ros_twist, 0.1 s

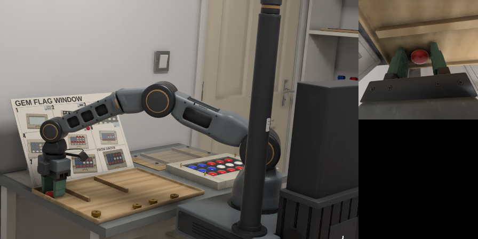R 544 370 19, 0 0 -100, -99 -14 0, 43. Base. Camera -876 1196 561, 72 -67 -18, -67 -74 7

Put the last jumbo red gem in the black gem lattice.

twist: {linear: {x: 0.000, y: 0.000, z: 0.000}, angular: {x: 0.00, y: 0.00, z: 0.00}}
gripper: {position: 0.026}
cmd_vel: {linear: {x: 0.000, y: 0.000}, angular: {z: 0.00}}
